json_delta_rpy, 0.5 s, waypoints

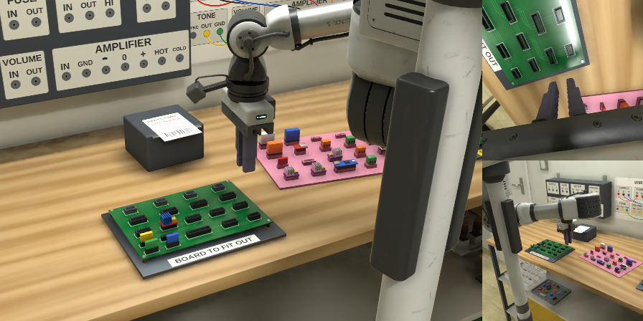R 607 -113 75, 0 0 -100, 94 -34 0, 15. Base. Camera -144 604 628, 64 -61 -47, -68 -73 2

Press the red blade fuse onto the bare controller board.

{"arm": {"position": {"x": 31.1, "y": -126.4, "z": -16.5}, "rotation": {"roll": -0.2, "pitch": -0.5, "yaw": -4.6}}, "base": {"forward": -0.1, "left": 0.0, "turn_left": 0.0}}
